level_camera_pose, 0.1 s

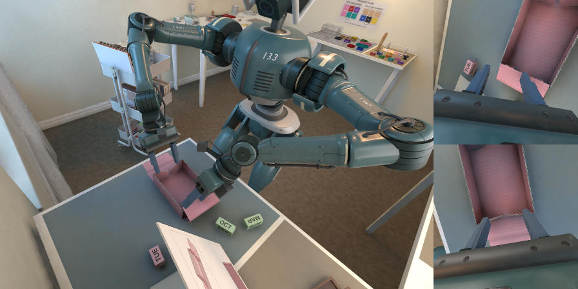R -115 542 488, 25 92 -31, -76 -1 -65, 62. L -14 516 342, -54 83 -12, 57 47 67, 58. Base. Camera 1375, 6 67 74, 100 -9 0
R471636372525592469424499435062 L497629336446583488557547567058 B500500500

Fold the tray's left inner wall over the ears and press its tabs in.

R471639372526592471424501435068 L495629337446583488557547567058
